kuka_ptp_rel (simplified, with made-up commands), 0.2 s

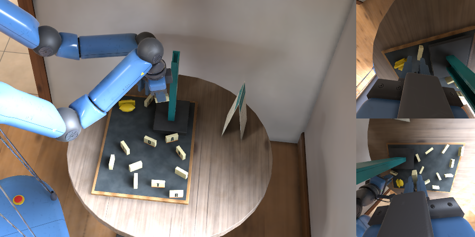R joints -13 31 93 0 -113 28, 611 -90 262, 19 5 -98, -25 -96 -9, 11. L joints -12 35 55 0 -90 50, 622 101 89, -1 0 -100, 61 -79 0, 21. Torso joints 703. Base. Camera 191 -1161 1577, 26 57 -78, 93 -35 5

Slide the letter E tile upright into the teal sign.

R: PTP_REL {A1 0.68, A2 3.58, A3 1.14, A4 0.17, A5 -0.28, A6 -21.59}
R: GRIP(0.0)
L: PTP_REL {A1 -0.44, A2 2.76, A3 -6.69, A4 -0.13, A5 3.96, A6 1.72}
